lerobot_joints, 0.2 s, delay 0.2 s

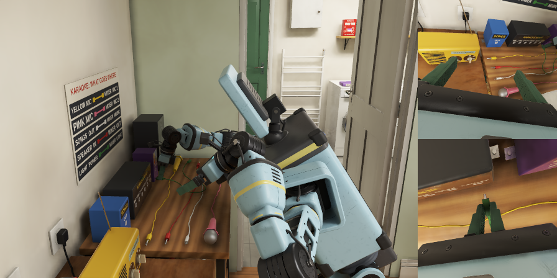R joints 107 50 -62 91 71 -92 36, 623 -325 65, 28 2 -96, 1 -100 -2, 12. L joints 106 77 -18 141 96 -85 -133, 401 274 310, 73 -34 -59, -36 -93 9, 110. Torso joints 306. Base. Camera 279 1220 725, 7 -95 -29, -100 -7 -1
{"right_j1.pos": 107.3, "right_j2.pos": 49.7, "right_j3.pos": -62.1, "right_j4.pos": 91.5, "right_j5.pos": 70.6, "right_j6.pos": -91.5, "right_j7.pos": 36.4, "right_grip.pos": 11, "left_j1.pos": 105.7, "left_j2.pos": 77.0, "left_j3.pos": -18.3, "left_j4.pos": 140.9, "left_j5.pos": 96.2, "left_j6.pos": -85.0, "left_j7.pos": -133.3, "left_grip.pos": 100, "t1.pos": 306.5, "forward.pos": 0.0, "left.pos": 0.0, "turn_left.pos": 0.0}

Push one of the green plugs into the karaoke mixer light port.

{"right_j1.pos": 107.7, "right_j2.pos": 46.9, "right_j3.pos": -62.6, "right_j4.pos": 88.1, "right_j5.pos": 69.4, "right_j6.pos": -91.1, "right_j7.pos": 35.6, "right_grip.pos": 0, "left_j1.pos": 105.7, "left_j2.pos": 77.0, "left_j3.pos": -18.3, "left_j4.pos": 140.9, "left_j5.pos": 96.2, "left_j6.pos": -84.9, "left_j7.pos": -133.3, "left_grip.pos": 100, "t1.pos": 306.5, "forward.pos": 0.0, "left.pos": 0.0, "turn_left.pos": 0.0}
